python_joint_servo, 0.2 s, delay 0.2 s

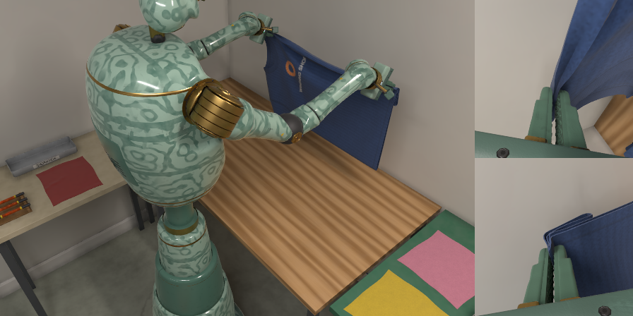R joints 51 -5 8 65 155 64 68, 735 -241 521, 87 -3 -50, -50 -1 -87, 4. L joints 53 24 -27 66 22 -66 137, 719 365 519, 83 28 -48, -50 -2 -87, 6. Torso joints 625. Base. Camera -428 -929 1245, 46 62 -64, 80 -60 -2
right.servo_j([0.886, -0.095, 0.131, 1.135, 2.713, 1.119, 1.184])
right.gripper.move(0.004)
left.servo_j([0.920, 0.415, -0.472, 1.159, 0.388, -1.157, 2.384])
left.gripper.move(0.006)
torso.move(0.625)
base.move(0.000, 0.000, 0.000)

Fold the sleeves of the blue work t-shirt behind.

right.servo_j([0.761, -0.087, 0.090, 1.275, 2.660, 1.247, 1.176])
right.gripper.move(0.001)
left.servo_j([0.804, 0.460, -0.467, 1.294, 0.452, -1.272, 2.436])
left.gripper.move(0.007)
